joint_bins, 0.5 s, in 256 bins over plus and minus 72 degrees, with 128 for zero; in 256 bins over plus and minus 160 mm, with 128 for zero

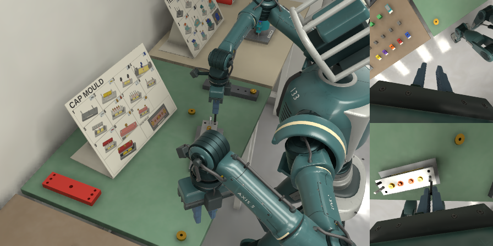R joints 108 25 -106 112 -78 76 -111, 381 -56 136, 1 0 -100, 25 -97 0, 7. L joints 72 112 -40 117 113 -116 -33, 220 479 301, 0 0 -100, -72 -70 0, 24. Torso joints 400. Base. Camera 61 967 1046, 29 -68 -68, -92 -40 1

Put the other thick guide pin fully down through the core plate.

126 128 126 128 125 126 129 0 128 128 128 128 128 128 128 56 128 128 128 128
